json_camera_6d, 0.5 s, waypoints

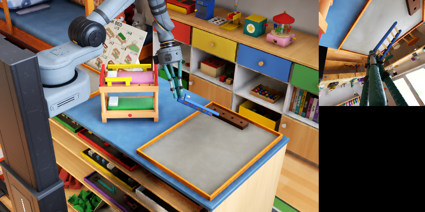R 77 -46 1690, 20 97 9, 79 -22 57, 12. Base. Camera 1106, 1 -83 -55
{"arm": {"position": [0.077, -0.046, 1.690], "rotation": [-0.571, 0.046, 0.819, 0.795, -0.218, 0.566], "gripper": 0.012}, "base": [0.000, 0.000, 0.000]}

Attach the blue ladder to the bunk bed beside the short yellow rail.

{"arm": {"position": [-0.020, -0.092, 1.708], "rotation": [-0.874, 0.164, 0.458, 0.485, 0.212, 0.848], "gripper": 0.000}, "base": [0.000, 0.000, 0.000]}
